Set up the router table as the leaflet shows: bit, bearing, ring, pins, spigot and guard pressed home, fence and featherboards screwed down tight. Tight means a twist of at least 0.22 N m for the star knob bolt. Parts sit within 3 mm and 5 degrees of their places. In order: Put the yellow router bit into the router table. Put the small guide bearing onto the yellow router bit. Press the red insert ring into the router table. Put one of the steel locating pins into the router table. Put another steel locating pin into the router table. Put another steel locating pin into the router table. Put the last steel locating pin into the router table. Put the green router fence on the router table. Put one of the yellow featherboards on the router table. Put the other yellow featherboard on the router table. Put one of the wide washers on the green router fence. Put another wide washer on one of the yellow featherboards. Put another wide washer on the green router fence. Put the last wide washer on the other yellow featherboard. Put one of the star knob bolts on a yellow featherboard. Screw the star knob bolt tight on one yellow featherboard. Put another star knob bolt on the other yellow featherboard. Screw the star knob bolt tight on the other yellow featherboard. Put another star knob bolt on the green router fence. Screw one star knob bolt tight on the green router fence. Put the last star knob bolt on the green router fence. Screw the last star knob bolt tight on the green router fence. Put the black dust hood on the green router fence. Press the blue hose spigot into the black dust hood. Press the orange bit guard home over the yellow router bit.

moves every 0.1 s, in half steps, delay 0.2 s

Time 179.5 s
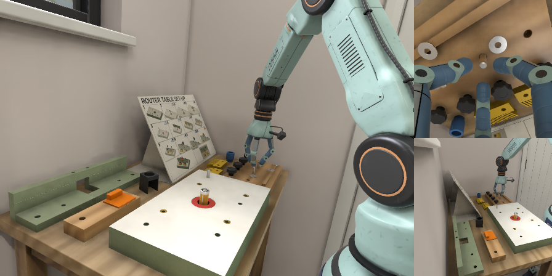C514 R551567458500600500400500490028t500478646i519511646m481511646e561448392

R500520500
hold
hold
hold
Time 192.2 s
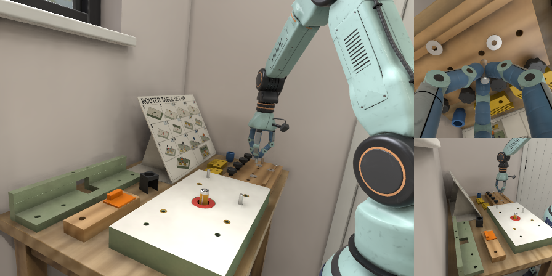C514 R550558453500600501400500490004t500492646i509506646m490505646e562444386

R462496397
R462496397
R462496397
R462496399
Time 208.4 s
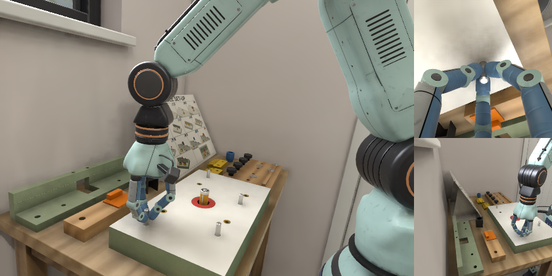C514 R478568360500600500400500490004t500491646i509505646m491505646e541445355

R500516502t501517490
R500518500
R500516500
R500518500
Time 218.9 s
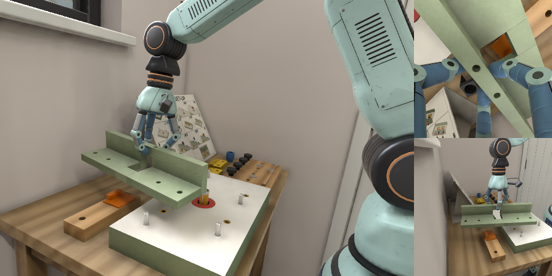C514 R472545392493600493402494519032t500472644i513509644m475516645e546444364

R542496493496562504500
R542496493498562504500
R544496493498562504500
R546496492498560502500
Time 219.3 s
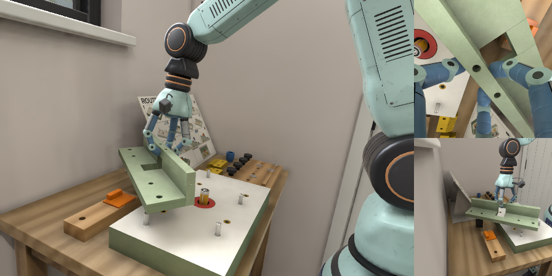C514 R481545391488599495422493562032t500472644i513509644m475516645e554439361

R550496492500562502500
R551498490500560504500
R557500489500560504500
R561504489500556504500
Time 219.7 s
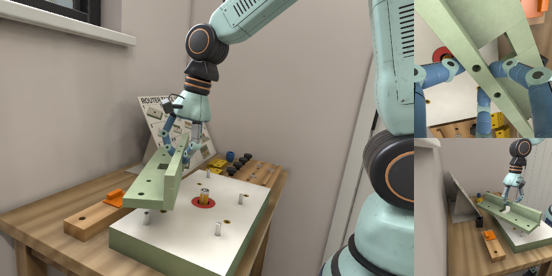C514 R491545390485599502458492591032t500472644i513509644m475516645e564435356

R556514492500538502500
R546520492500516500500
R528520496
R512518499502500500500
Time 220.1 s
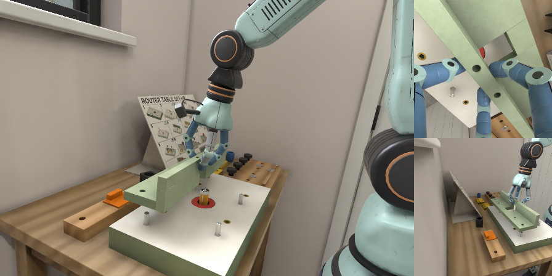C514 R504548388484599507491491599032t500473644i513509644m475516645e574433351

hold
R500500500
hold
hold
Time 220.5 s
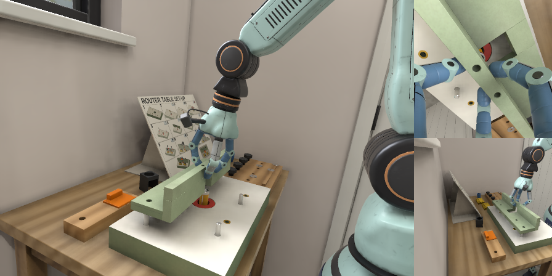C514 R506551387485599508492491599032t500473644i513509644m475516645e574433351

R500500500500500502500
R500504500500502502500
R502506500
R502506500502502502500
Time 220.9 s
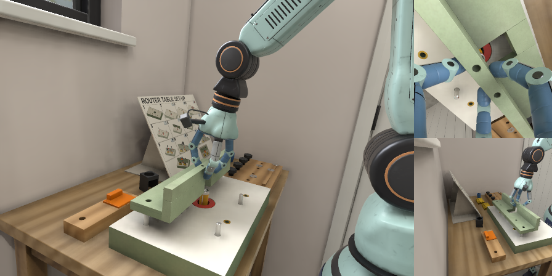C514 R506552387485598508492491599032t500473644i513509644m475516645e574433351

R500504500
hold
R500498500
R500498498
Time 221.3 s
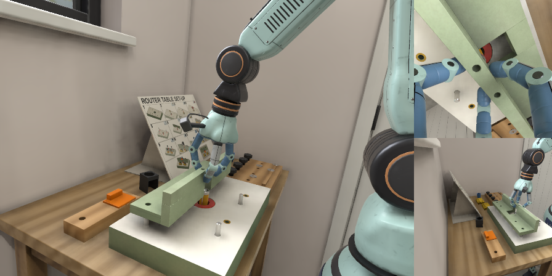C514 R506554387484598509493490599032t500473644i513509644m475516645e573433352

R502500498
R502500500
hold
R500498500
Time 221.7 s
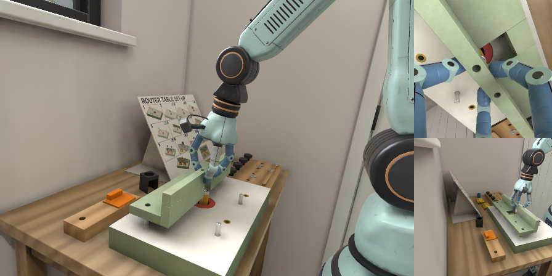C514 R506554387484598509493490599032t500473644i513509644m475516645e573433352

R500502500
R500506500
R500506500
R502506500
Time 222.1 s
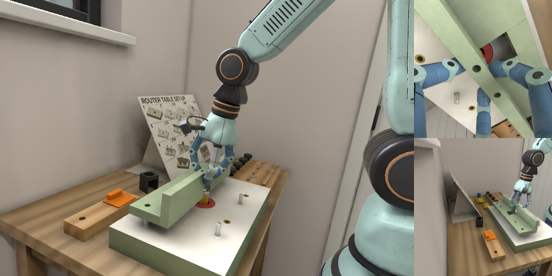C514 R506555387484598509493490599032t500473644i513509644m475516645e572433352

R502506500
R500506500
R500508500
R500508500
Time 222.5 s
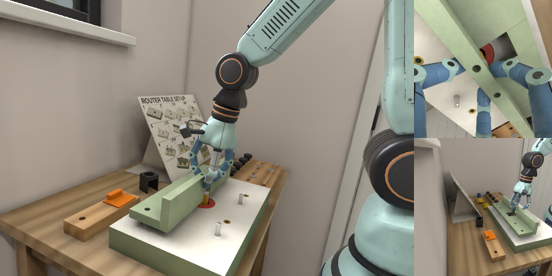C514 R506557387484598509493490599032t500473644i513509644m475516645e570434353

R500506500
R502506500
R502506500
R500506500
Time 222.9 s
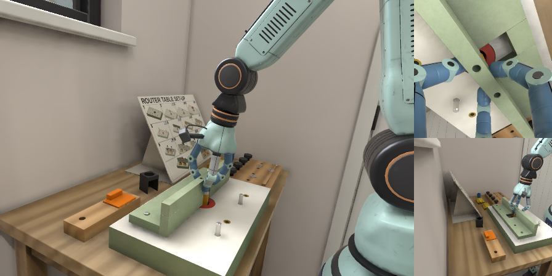C514 R506559387484598509493490599032t500473644i513509644m475516645e569434354

R500504500
R500496500t500484503m488504502
Rt500477504m482506503
Rt500471503m478508502
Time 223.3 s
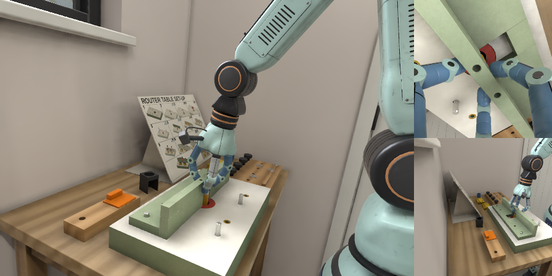C514 R506560387484598509494490599032t500473644i513509644m475516645e568434354

R504500498t500480502m482508501
Rt500499501m502500500
Rt500515499m511496499
R508502495t500515498i488493490m511497499
